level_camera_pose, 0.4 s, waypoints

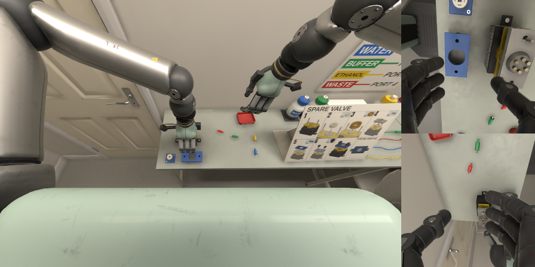R 175 366 346, -24 95 20, -3 19 -98, 44, tips 0 -32 145, 23 30 146, 0 30 146, -23 30 146. L -53 530 265, 0 100 -3, -1 3 100, 60, tips 0 39 145, 23 -39 146, 0 -39 146, -23 -39 146. Base. Head 0 60. Camera 680, 0 87 50, 100 0 0
R544591336476595520497519402044t500500500i500500500m500500500r500500500 L487632316500600497499503600060t500500500i500500500m500500500r500500500 B500500500 E500500

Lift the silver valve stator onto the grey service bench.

R544591337476595520497519402045 L482636335499600497499503600059i500501501m500502500r500500501 E499499
